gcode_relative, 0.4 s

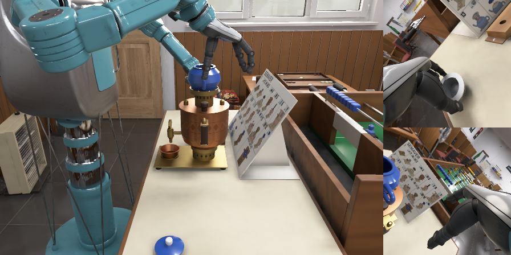R 530 -260 360, 8 3 -100, 94 34 9, 96, tips 15 -12 123, 24 103 125, 6 106 126. L 512 379 38, -1 1 -100, -99 16 1, 50, tips 15 -3 124, 15 -92 125, 6 -43 75. Base. Camera 471 -1015 529, -4 92 -40, 100 4 -1

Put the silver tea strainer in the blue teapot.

T2 G91 G1 X-0.1 Y0.0 Z2.9 A0.0 B0.0 C0.0 S32.7
T2 M100 (thumb) 0.2 -4.6 0.1
T2 M100 (index) 0.0 2.4 -0.1
T2 M100 (middle) 0.0 0.0 -3.1
